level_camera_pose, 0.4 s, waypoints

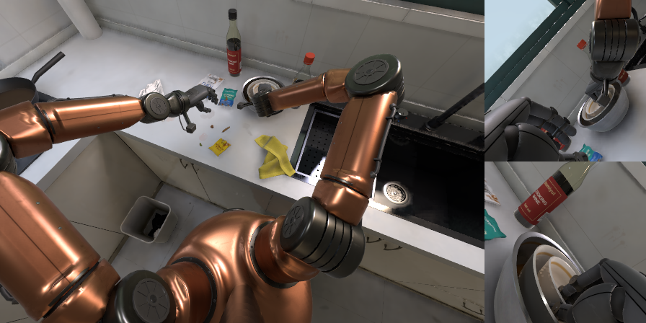R 81 603 618, 4 94 33, 13 -34 93, 0, tips 14 34 105, 18 45 106, 4 43 104, -11 44 102. L -103 486 469, 30 90 32, -55 44 -71, 20, tips 12 -23 105, 18 -55 105, 3 -56 105, -10 -56 102. Camera 659, 0 88 47, 100 0 0
R520651405504594533513466593000t500500500i500500500m500500500r500500500 L474622367530590532445544429020t500500500i500500500m500500500r500500500

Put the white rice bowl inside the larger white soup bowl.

R520651405504595532513468594005t500501500i499508501m500510500r503511499 L474622367530590532446544428020m500501499
